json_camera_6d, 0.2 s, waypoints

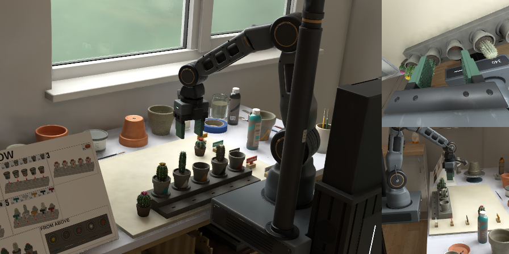R -5 16 1799, -7 94 35, 86 -12 49, 54. Base. Camera 846, 7 -93 -35
{"arm": {"position": [-0.005, 0.016, 1.799], "rotation": [-0.498, -0.333, 0.801, 0.865, -0.120, 0.488], "gripper": 0.054}, "base": [0.000, 0.000, 0.000]}

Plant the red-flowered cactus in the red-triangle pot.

{"arm": {"position": [0.006, -0.001, 1.851], "rotation": [-0.535, -0.328, 0.779, 0.842, -0.140, 0.520], "gripper": 0.054}, "base": [0.000, 0.000, -0.001]}
